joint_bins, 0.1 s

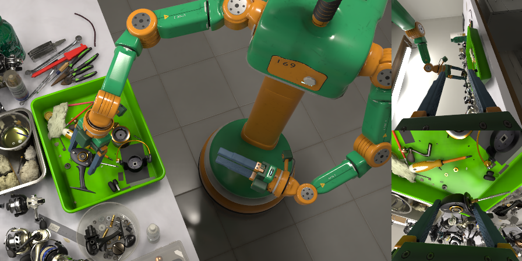R joints 68 63 -74 70 -115 63 -145, 471 -419 105, 37 -22 -90, 41 91 -6, 69. L joints 26 23 -51 77 -48 54 167, 329 -91 141, -3 -100 -1, 0 1 -100, 49. Torso joints 782. Camera 765 -56 1261, -39 -10 -92, -39 92 6

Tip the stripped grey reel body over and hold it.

128 130 127 155 117 145 165 189 128 128 128 127 128 128 128 156 128
